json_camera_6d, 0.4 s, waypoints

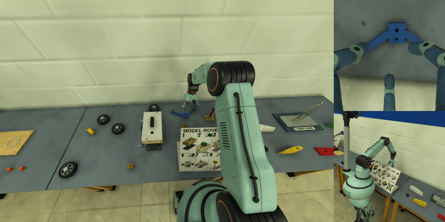R 168 -34 874, 1 62 78, -93 -27 23, 63, tips 0 -39 146, 34 20 147, -35 20 147. Base. Camera 767, 0 -62 -78
{"arm": {"position": [0.168, -0.034, 0.874], "rotation": [-0.355, 0.733, -0.580, -0.935, -0.273, 0.228], "gripper": 0.063, "thumb": [0.000, -0.039, 0.146], "index": [0.034, 0.020, 0.147], "middle": [-0.035, 0.020, 0.147]}, "base": [0.000, 0.000, 0.000]}

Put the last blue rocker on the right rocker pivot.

{"arm": {"position": [0.152, -0.011, 0.899], "rotation": [-0.331, 0.736, -0.591, -0.944, -0.264, 0.200], "gripper": 0.063, "thumb": [0.000, -0.039, 0.146], "index": [0.034, 0.020, 0.147], "middle": [-0.035, 0.020, 0.147]}, "base": [0.000, 0.000, 0.000]}
